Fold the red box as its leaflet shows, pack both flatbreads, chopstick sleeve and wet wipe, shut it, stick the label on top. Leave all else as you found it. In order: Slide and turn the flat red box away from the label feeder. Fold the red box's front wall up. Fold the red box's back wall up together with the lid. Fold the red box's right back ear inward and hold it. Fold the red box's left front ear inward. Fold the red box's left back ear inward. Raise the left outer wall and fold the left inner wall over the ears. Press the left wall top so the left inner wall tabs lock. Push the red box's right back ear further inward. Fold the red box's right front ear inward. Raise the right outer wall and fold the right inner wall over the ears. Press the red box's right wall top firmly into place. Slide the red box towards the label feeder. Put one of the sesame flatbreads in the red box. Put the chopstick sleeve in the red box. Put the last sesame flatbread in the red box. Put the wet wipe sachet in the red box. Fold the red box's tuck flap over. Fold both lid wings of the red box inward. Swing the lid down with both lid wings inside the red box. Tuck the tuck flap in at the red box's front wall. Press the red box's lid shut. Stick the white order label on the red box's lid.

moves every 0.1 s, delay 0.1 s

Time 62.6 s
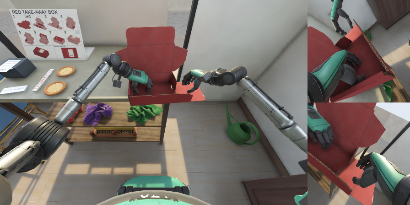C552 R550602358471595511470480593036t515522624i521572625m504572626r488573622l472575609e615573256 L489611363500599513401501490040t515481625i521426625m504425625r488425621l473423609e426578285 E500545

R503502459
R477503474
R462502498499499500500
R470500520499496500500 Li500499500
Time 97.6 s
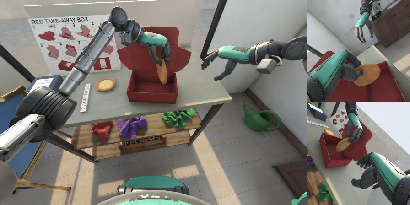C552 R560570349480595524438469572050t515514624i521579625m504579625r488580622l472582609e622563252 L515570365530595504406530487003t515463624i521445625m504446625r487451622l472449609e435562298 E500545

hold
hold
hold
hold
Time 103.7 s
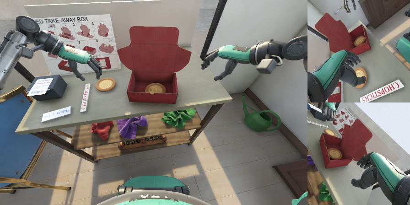C552 R560570349480595524438469572050t515514624i521579625m504579625r488580622l472582609e622563252 L427584357502600500402502480049t515485624i521421625m504421625r488420621l472418609e396559275 E500545

L460536499500499502500
L471542498
L484529499
hold
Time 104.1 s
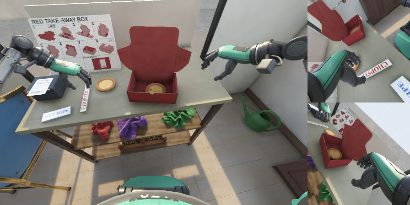C552 R560570349480595524438469572050t515514624i521579625m504579625r488580622l472582609e622563252 L414599356501600500402501479049t515485624i521421625m504421625r488420621l472418609e395561273 E500545

L500500500500499501500
hold
hold
L500516500e500502499
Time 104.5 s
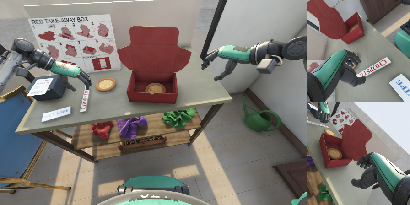C552 R560570349480595524438469572050t515514624i521579625m504579625r488580622l472582609e622563252 L413599356500600500402500478049t515485624i521421625m504421625r488420621l472418609e395561273 E500545

L500531500e502506498
L500531499
L500521500
L500511500
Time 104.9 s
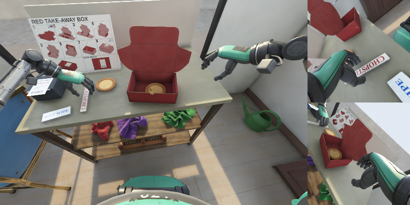C552 R560570349480595524438469572050t515514624i521579625m504579625r488580622l472582609e622563252 L413611356500600500402500478049t515485624i521421625m504421625r488420621l472418609e396563272 E500545

hold
hold
Lt500496500i500502500m500503500r500503500l500502500
Lt500491500i500508500m500509500r500508500l500507500
Lt500488500i500512500m500512500r500512500l500511500
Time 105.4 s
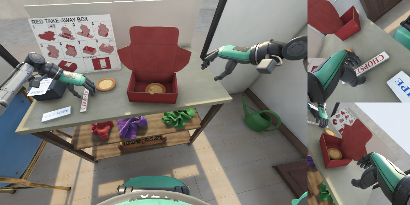C552 R560570349480595524438469572050t515514624i521579625m504579625r488580622l472582609e622563252 L414612356500600500402500478045t515483624i521422625m504423625r488422621l473419609e396564272 E500545

Lt500489500i500511500m500512500r500512500l500511500
Lt500490500i500511500r500511500l500511500
Lt500498500i500504500m500506499r500505500l500505500
Li499500500m500502499r500504500l500506500
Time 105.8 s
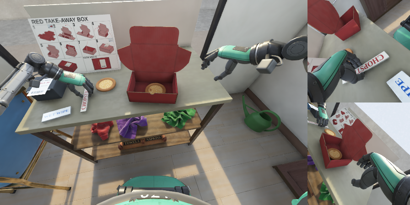C552 R560570349480595524438469572050t515514624i521579625m504579625r488580622l472582609e622563252 L414612356500600500402500478022t515473625i522435626m504435626r487437622l472434610e396564272 E500545

Lt500494498i499501499m500502499r500501500
Lt501488497i500503499m500502499
Lt501487496i500505498r500501499
Lt500487497i500507499m500505499r500502499
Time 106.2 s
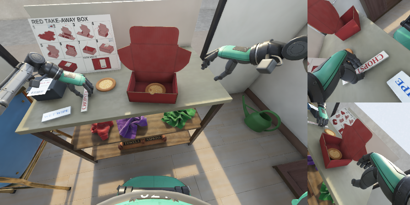C552 R560570349480595524438469572050t515514624i521579625m504579625r488580622l472582609e622563252 L414612356500600500402500478021t516472624i521435625m504435626r487437622l472438610e396564272 E500545

Li500507498l500501500
Lt500489497m500506498
Lm500505498
hold
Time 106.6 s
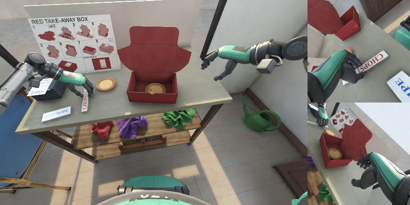C552 R560570349480595524438469572050t515514624i521579625m504579625r488580622l472582609e622563252 L414612356500600500402500478020t516471624i521436625m504436626r487438621l473439610e396564272 E500545

hold
L500490499
L500478499
L500461500
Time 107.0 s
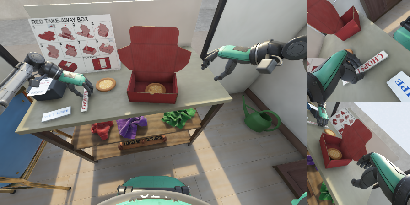C552 R560570349480595524438469572050t515514624i521579625m504579625r488580622l472582609e622563252 L414609356500600500402500478020t516471624i521436625m504436626r487438621l473439610e395563272 E500545

L502449500500499500500
L512446500500495500500
L525454500499489500500
L539471499499481500500
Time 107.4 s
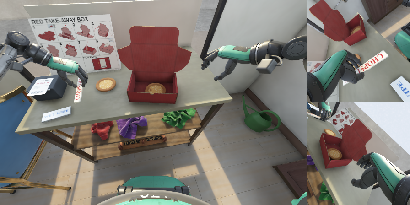C552 R560570349480595524438469572050t515514624i521579625m504579625r488580622l472582609e622563252 L417589356500600500404500473020t516471624i521436625m504436626r487438621l473439610e393558272 E500545

L551488499500475500500
L556498499500473500500e497507491
L557500500500473499500
L557501500500473499500
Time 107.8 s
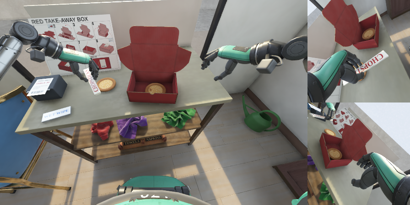C552 R560570349480595524438469572050t515514624i521579625m504579625r488580622l472582609e622563252 L438583356499600500419499441020t516471624i521436625m504436626r487438621l473439610e392561269 E500545

L557501501500474500500
L558501504500479500500
L558502507501486499500
L557502510501492499500
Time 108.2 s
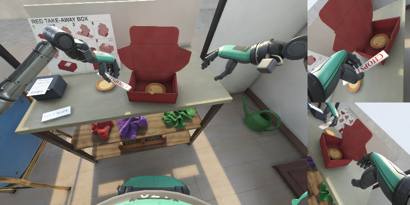C552 R560570349480595524438469572050t515514624i521579625m504579625r488580622l472582609e622562252 L463583357500600500444499417020t516471624i521436625m504436626r487438621l473439610e402565277 E500545

L556503513
L556503514
L555504514500500500500t499488497
L553507513
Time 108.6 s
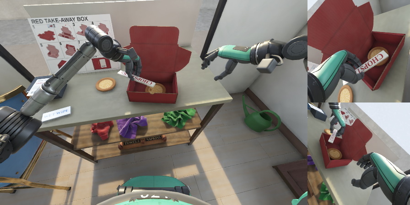C552 R560570349480595524438469572050t515514624i521579625m504579625r488580622l472582609e622562252 L488585363500600500448500415020t516471624i521436625m504436626r487438621l473439610e419567289 E500545

L547511511
L528508507
L509503502
hold
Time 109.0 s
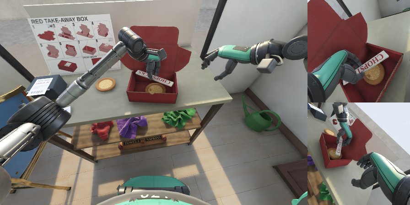C552 R560570349480595524438469572050t515514624i521579625m504579625r488580622l472582609e622562252 L504588366500600500448499415020t515471624i521436625m504436626r487438621l473439610e430567293 E500545

hold
hold
hold
L499514501500503500500
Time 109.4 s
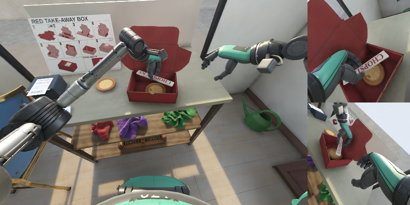C552 R560570349480595524438469572050t515514624i521579625m504579625r488580622l472582609e622562252 L504588366500600500448500415020t515471624i521436625m504436626r487438621l473439610e430567293 E500545

L497528502500506500500
L496535502500507500500
L497533501500506500500
L499525501500504500500
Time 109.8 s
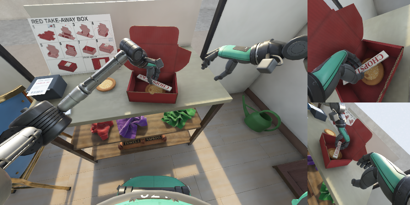C552 R560570349480595524438469572050t515514624i521579625m504579625r488580622l472582609e622562252 L503600367500600500441500419020t515471624i521436625m504436626r487438621l473439610e429571290 E500545

L500516500t500491498i499504500m501504499e498502497
L500508499t500497500i500501500m500501500r500501500
Lt500501500i500499500m500499500r500499500l500499500
Lt500501500m500499500r500498500l500498500
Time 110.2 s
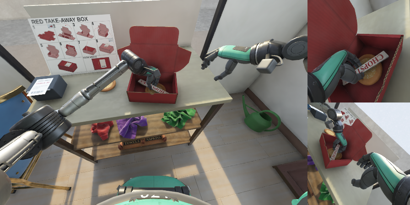C552 R560570349480595524438469572050t515514624i521579625m504579625r488580622l472582609e622563252 L503606367500600500439500421022t515473625i521436625m504436626r487438621l473439610e428572290 E500545

Lt500501500i500498500m500498500r500497500l500497500
Lt500502500i500497500m500497500r500497500l500497500
Lt500505500i500494500m500493500r500493500l500493500
Lt500507499i500493500m500492499r500490500l500487500
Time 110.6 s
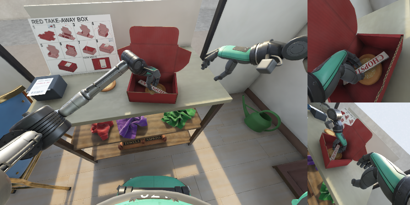C552 R560570349480595524438469572050t515514624i521579625m504579625r488580622l472582609e622563252 L503606367500600500439500421027t515475625i521432625m504432626r487435621l473435610e428572289 E500545

Ll500490500
Lt500503500l500494499
Li500499500
Ll500499500
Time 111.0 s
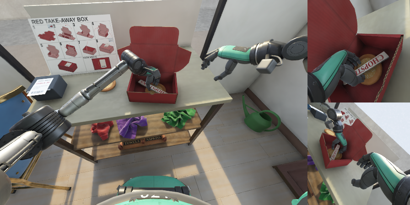C552 R560570349480595524438469572050t515514624i521579625m504579625r488580622l472582609e622563252 L503606367500600500439500421040t515481624i521426625m504425625r487425621l473423609e428572290 E500545

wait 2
L500473500t500505500i500495500m500495500r500495500l500495500
L497447500
L484442496500498500500
L469454491499496501500t500501500
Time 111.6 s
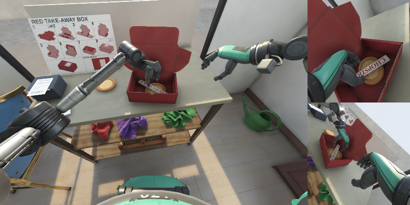C552 R560570349480595524438469572050t515514624i521579625m504579625r488580622l472582609e622563252 L502592367500600500439500421049t515485624i521422625m504421625r487421621l473419609e426567292 E500545

L453472487497494501500
L442487485497493501500
L438496484496492501500
L438497486496491501500
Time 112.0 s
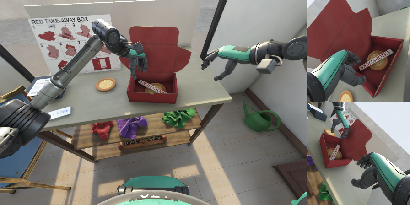C552 R560570349480595524438469572050t515514624i521579625m504579625r488580622l472582609e622563252 L481581362499600497447497415050t515486624i521421625m504420625r487421621l473418609e411565285 E500545

L441499501496490502500
L446501520496488502500
L455502540495487502500
L464505552495487502500e517483524
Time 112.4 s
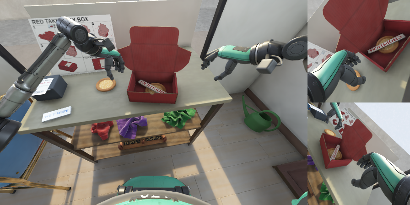C552 R560570349480595524438469572050t515514624i521579625m504579625r488580622l472582609e622563252 L456581365498600491462491408050t515486624i521421625m504420625r487421621l473418609e405562283 E500545

L469511555496488503500
L469520550497488503500
L471536535498490502500
L475546519499493502500
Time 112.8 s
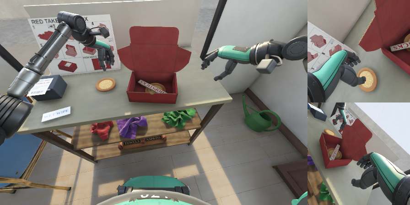C552 R560571349480595524438469572050t515514624i521579625m504579625r488580622l472582609e622563252 L442588386498599483479483404050t515486624i521421625m504420625r487420621l473418609e415556292 E500545

L484534508
hold
hold
hold
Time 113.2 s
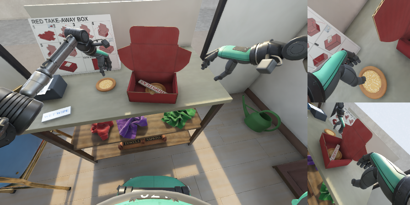C552 R560570349480595524438469572050t515514624i521579625m504579625r488580622l472582609e622563252 L437599389497598482483482403050t515486624i521421625m504420625r487420621l473418609e416558292 E500545

hold
L500501500500499500500
L500500500
Le505506500
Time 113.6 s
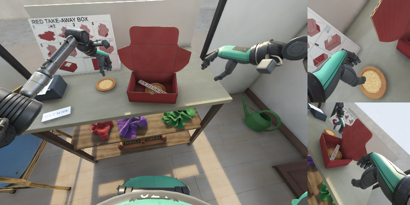C552 R560570349480595524438469572050t515514624i521579625m504579625r488580622l472582609e622563252 L437599389497598482484482403050t515486624i521421625m504420625r487420621l473418609e416558292 E500545

Le510511500
L501500500e512512500
Le511510500
L500509501
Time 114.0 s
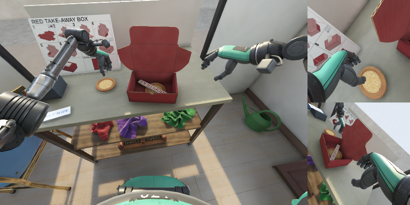C552 R560570349480595524438469572050t515514624i521579625m504579625r488580622l472582609e622563252 L437599389497598482484482403050t515486624i521421625m504420625r487420621l473418609e421562293 E500545

L500518502
L500522502
L500522499501500500500
L498515486
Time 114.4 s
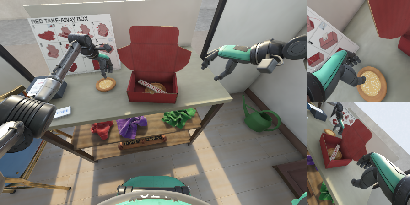C552 R560570349480595524438469572050t515514624i521579625m504579625r488580622l472582609e622562252 L437606390497598482484482403050t515486624i521421625m504420625r487420621l473418609e422565292 E500545

L496505472
L494500464
L494499462499501500500
L495500463
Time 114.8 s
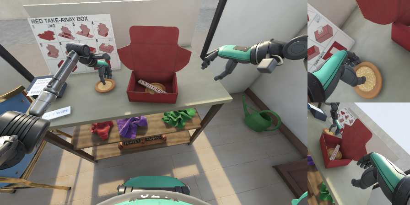C552 R560570349480595524438469572050t515514624i521579625m504579625r488580622l472582609e622563252 L435609378497599484484483403050t515486624i521421625m504420625r487420621l473418609e412573280 E500545

L495500463
L494500463
L494500463
L494500463
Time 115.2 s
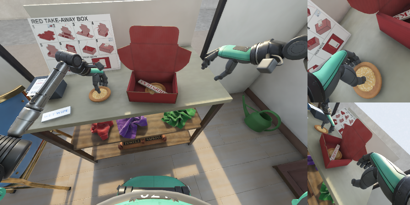C552 R560570349480595524438469572050t515514624i521579625m504579625r488580622l472582609e622562252 L433609363497599484484483403050t515486624i521421625m504420625r487420621l473418609e403577267 E500545

L495499464
L495499464
L494500464
L494500464
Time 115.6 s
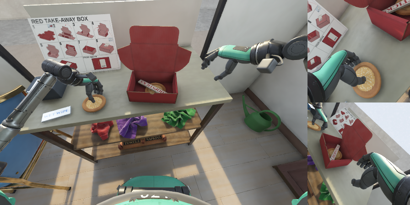C552 R560570349480595524438469572050t515514624i521579625m504579625r488580622l472582609e622563252 L430609347497599484484483403050t515486624i521421625m504420625r487420621l473418609e395576253 E500545

L495500465e486494468
L496500471
L497499480
L498493492
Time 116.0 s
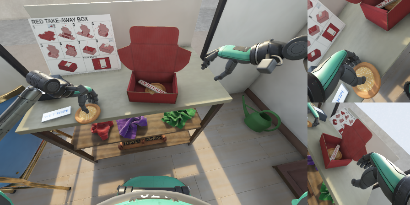C552 R560570349480595524438469572050t515514624i521579625m504579625r488580622l472582609e622563252 L428609334497599484484483403050t515486624i521421625m504420625r487420621l473418609e390574242 E500545

L500485501500501500500
L501484494505504498500
L501487480512508496500
L501494470516510495500e500501442
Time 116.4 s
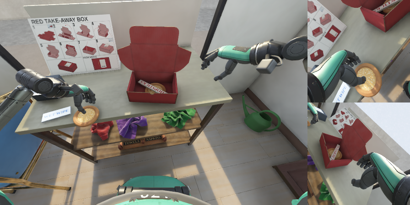C552 R560571349480595524438469572050t515514624i521579625m504579625r488580622l472582609e622563251 L428604330499599489480489403050t515486624i521421625m504420625r487420621l473418609e387571234 E500545

L501499467516511495500
L499503467518510494500
L498505469521508492500
L496507472523506490500
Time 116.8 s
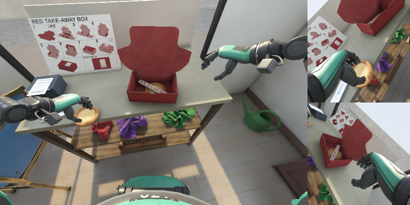C552 R560570349480595524438469572050t515514624i521579625m504579625r488580622l472582609e622563252 L428604318507599515466517408050t515486624i521421625m504420625r487420621l473418609e397575205 E500545

L495509476524505490500
L494510481524503490500
L493513486524501489500
L493517490524500489500
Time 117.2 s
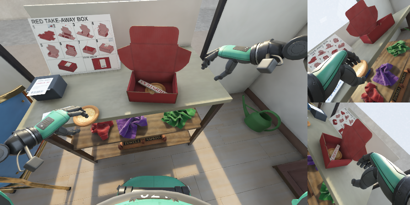C552 R560570349480595524438469572050t515514624i521579625m504579625r488580622l472582609e622563252 L426607309521586547464552422050t515486624i521421625m504420625r487420621l473418609e416576185 E500545

L495518493525500489500e557531502
L497517495524500489500e541525510
L498511497515500493500e520514509
Le506505504
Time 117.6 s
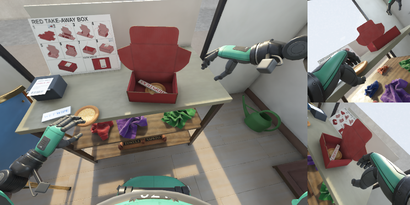C552 R560570349480595524438469572050t515514624i521579625m504579625r488580622l472582609e622563252 L425614307533560572475580445050t515486624i521421625m504420625r487420621l473418609e434587187 E500545

hold
L500500500500500500500
hold
hold
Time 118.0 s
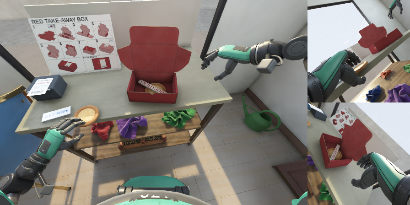C552 R560570349480595524438469572050t515514624i521579625m504579625r488580622l472582609e622563252 L425614307534559574476581447050t515486624i521421625m504420625r487420621l473418609e434587187 E500545

L502501510504500499500e495504507
L504503520507500497500t500497500i500503500m500502500r500503500l500502500e491509516
L504502526t500491500i500508500m500508500r500508500l500508500
L503500526t500488500i500512500m500512500r500512500l500512500
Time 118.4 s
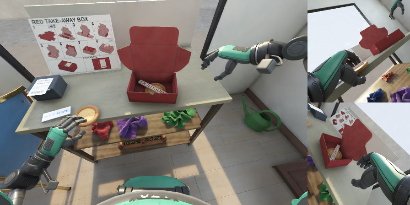C552 R560570349480595524438469572050t515514624i521579625m504579625r488580622l472582609e622563252 L426615312535553577478585452047t515484624i521423625m504422625r487422621l473420609e432590193 E500545

L501498516t500489500i500512500m500512500r500512500l500511500
L500498504t500489500i500512500m500512500r500512500l500511500
L499498499t499488499i500505500m500505500r500505500l500505500
L499498499t499492499i500505500m500505500r500505500l500505500
